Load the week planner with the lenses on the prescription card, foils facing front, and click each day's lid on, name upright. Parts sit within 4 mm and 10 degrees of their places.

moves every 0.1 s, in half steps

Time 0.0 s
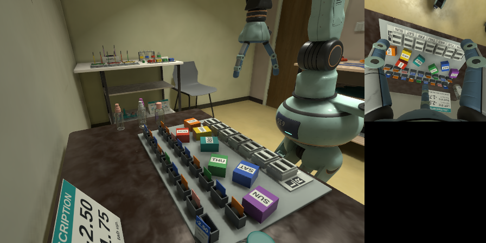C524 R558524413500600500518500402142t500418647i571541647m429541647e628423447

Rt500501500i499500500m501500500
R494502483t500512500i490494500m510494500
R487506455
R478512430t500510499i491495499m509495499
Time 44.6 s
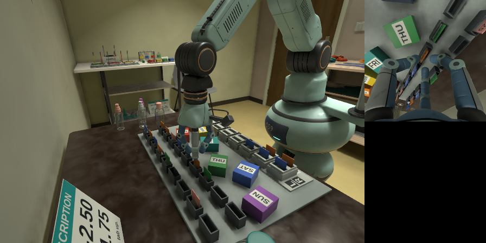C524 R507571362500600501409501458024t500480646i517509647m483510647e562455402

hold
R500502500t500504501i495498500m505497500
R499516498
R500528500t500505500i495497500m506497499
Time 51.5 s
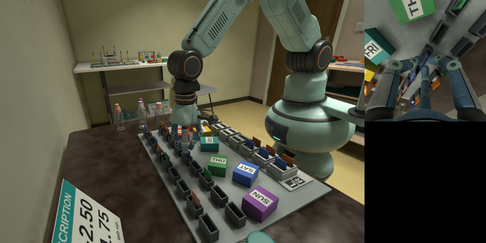C524 R501576376500600500409500459014t500485646i513507647m487507647e558456407

R500502500t500505500i495497500m505498500
R500500500t500505500i495497500m505497500
Rt500500499i494497499m505497500
Rt500499500i499499499m505496500
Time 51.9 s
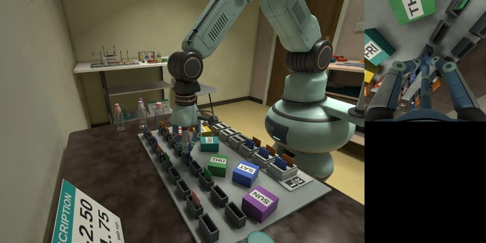C524 R501577376500600500409500459003t500490647i507505648m492505648e558456407

Rt500505498i496497497m504497497
Rt500509496i491494494m508495494
Rt500512494i486492491m512493491
R500500500500498500500
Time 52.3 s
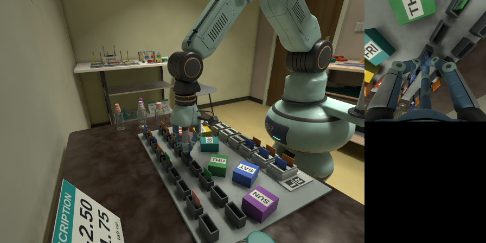C524 R501577376500600500409500459000t500490646i506504647m494504646e558456407

Rt500510495
hold
hold
R500464500
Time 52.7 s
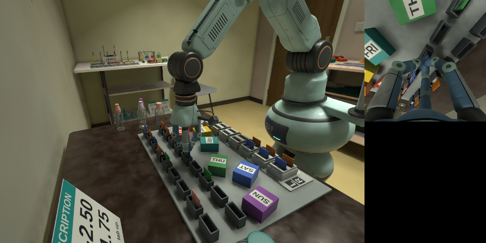C524 R501576376500600500409500458000t500491646i506504646m494504646e558456407

R505428502
R531420513
R558434527
R579462537
